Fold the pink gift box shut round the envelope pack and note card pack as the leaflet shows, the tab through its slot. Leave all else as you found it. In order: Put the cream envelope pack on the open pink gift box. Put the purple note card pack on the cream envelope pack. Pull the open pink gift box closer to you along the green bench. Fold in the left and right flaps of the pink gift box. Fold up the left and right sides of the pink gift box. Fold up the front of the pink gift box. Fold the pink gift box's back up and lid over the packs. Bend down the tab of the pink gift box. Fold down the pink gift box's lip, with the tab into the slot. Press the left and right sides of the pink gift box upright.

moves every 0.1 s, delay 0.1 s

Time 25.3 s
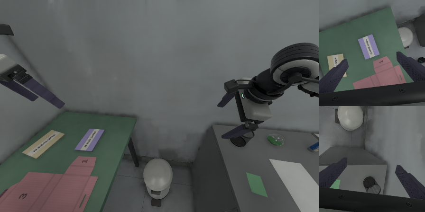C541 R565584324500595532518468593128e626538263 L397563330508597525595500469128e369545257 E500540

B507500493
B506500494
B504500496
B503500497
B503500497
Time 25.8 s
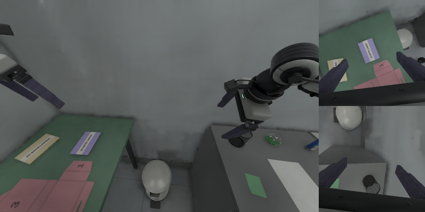C541 R565584324500595532518468593128e626538263 L397563330508597525595500469128e369545258 E500540

hold
B501500499
hold
hold
hold
hold
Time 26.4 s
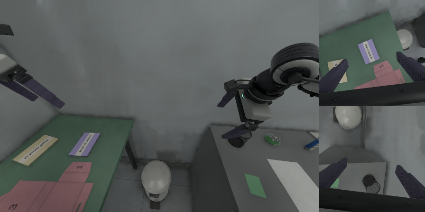C541 R565584324500595532518468593128e626538263 L397563330508596525595500469128e369545258 E500540

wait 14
L482516498501500500500e490496477
L465533497503499499500
L457539495
L458538495503500499500
L459537496504500499500
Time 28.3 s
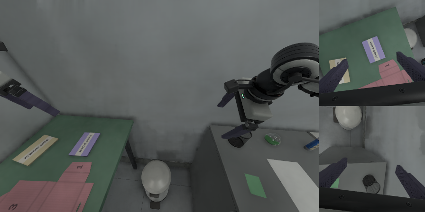C541 R565584324500595532518468593128e627538263 L385575329509596527595500470128e364544245 E500540

L459537496504499499500
L458538496503499500500
L458538496503499500500
L458537496504499499500
L458537496504499499500
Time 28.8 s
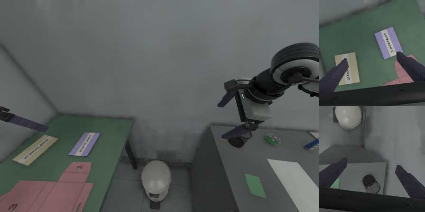C541 R565584324500595532518468593128e627538263 L364594327510594532595500470128e361540230 E500540

L458537496503499500500
L459537496503499500500
L459537496503499500500
L458537496503499500500
L458538496503499500500
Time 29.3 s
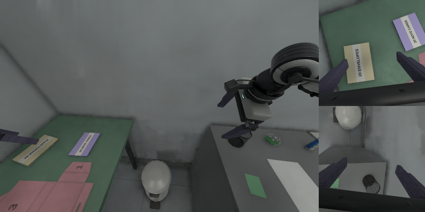C541 R565584324500595532518468593128e626538263 L339616324512592539596499472128e361542231 E500540

L462538498503499500500
L479539506
L497538514
L503524512
L502508505
